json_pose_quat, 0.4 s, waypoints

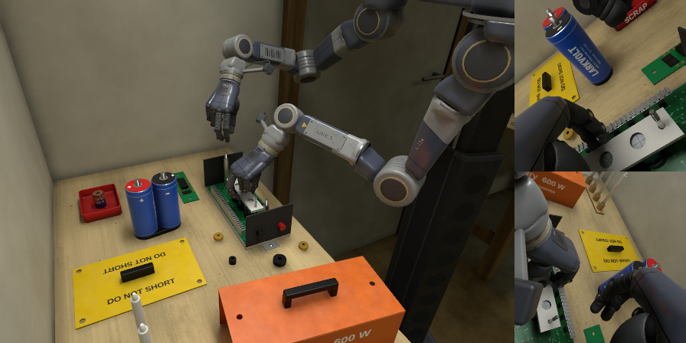R 492 -171 194, 0 0 -100, 46 89 0, 36, tips 15 21 124, 24 73 126, 7 72 125, -10 41 66, -22 39 60. L 461 -62 67, 3 -4 -100, -95 -31 -1, 30, tips 15 -23 124, 24 -68 126, 7 -68 125, -10 -43 56, -22 -42 51. Base. Camera 566 731 611, -15 -84 -51, -99 16 3
{"right": {"position": [0.492, -0.171, 0.194], "rotation": [0.002, 0.237, 0.972, 0.001], "gripper": 0.036, "thumb": [0.015, 0.021, 0.124], "index": [0.024, 0.073, 0.126], "middle": [0.007, 0.072, 0.125], "ring": [-0.010, 0.041, 0.066], "little": [-0.022, 0.039, 0.060]}, "left": {"position": [0.461, -0.062, 0.067], "rotation": [0.008, 0.808, -0.589, 0.021], "gripper": 0.030, "thumb": [0.015, -0.023, 0.124], "index": [0.024, -0.068, 0.126], "middle": [0.007, -0.068, 0.125], "ring": [-0.010, -0.043, 0.056], "little": [-0.022, -0.042, 0.051]}, "base": [0.000, 0.000, 0.000]}

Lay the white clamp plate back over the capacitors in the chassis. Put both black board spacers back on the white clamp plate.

{"right": {"gripper": 0.027, "thumb": [0.016, 0.026, 0.124], "index": [0.023, 0.069, 0.125], "middle": [0.006, 0.070, 0.125], "little": [-0.021, 0.039, 0.059]}, "left": {"position": [0.461, -0.061, 0.067], "gripper": 0.018, "thumb": [0.014, -0.022, 0.124], "index": [0.024, -0.069, 0.126], "little": [-0.021, -0.042, 0.051]}}
